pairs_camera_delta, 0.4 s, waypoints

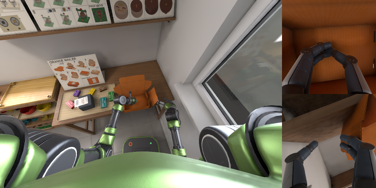R 189 54 860, -39 -42 82, -91 8 -40, 55, tips 0 -37 145, 12 36 146, -12 35 147. L -78 71 915, 3 12 99, 100 -5 -2, 0, tips 0 0 142, 12 -2 144, -12 0 140. Base. Head -2 60. Camera 1665, 0 -50 -87

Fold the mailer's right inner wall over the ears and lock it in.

R: position x=-52 y=-12 z=-22 rotation rx=-5.5 ry=-11.6 rz=+1.8 grip=+1 thumb thumb_x=+0 thumb_y=+0 thumb_z=+0 index index_x=+0 index_y=+0 index_z=+0 middle middle_x=+0 middle_y=+0 middle_z=+0 | L: position x=+1 y=+10 z=+10 rotation rx=-0.6 ry=-0.2 rz=+0.2 thumb thumb_x=+0 thumb_y=-19 thumb_z=-12 index index_x=+0 index_y=+16 index_z=-10 middle middle_x=+0 middle_y=+12 middle_z=-4 | base forward=+0 left=+0 turn_left=+0.0 | head pan=-0.2 tilt=-0.2
